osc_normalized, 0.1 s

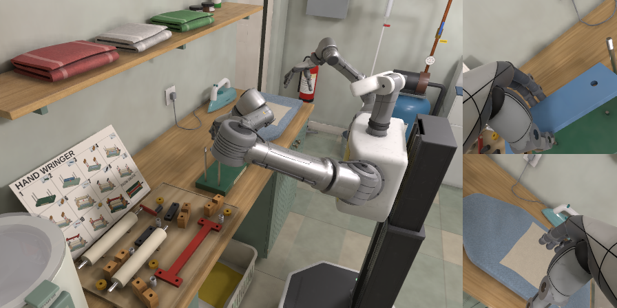R 412 -535 1105, 0 0 -100, 100 0 0, 104, tips 9 -10 133, 25 112 135, 7 113 135, -11 113 131. L 593 0 1042, 1 1 -100, -100 9 -1, 49, tips 13 -18 134, 26 -83 135, 7 -83 135, -11 -47 60. Base. Camera 164 1111 1747, 28 -79 -54, -93 -35 3

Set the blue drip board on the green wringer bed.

[0.001, 0.003, 0.001, 0.000, 0.000, 0.000, -1.00, 0.000, 0.000, 0.000, 0.000, 0.000, 0.000, 0.000, 0.000, 0.000, 0.000, 0.000, 0.000, 0.002, 0.000, -0.145, 0.000, 0.000, 0.000, 0.33, 0.000, 0.000, 0.000, 0.000, 0.000, 0.000, 0.000, 0.000, 0.000, 0.000, 0.000, 0.000, 0.000, 0.000, 0.000]
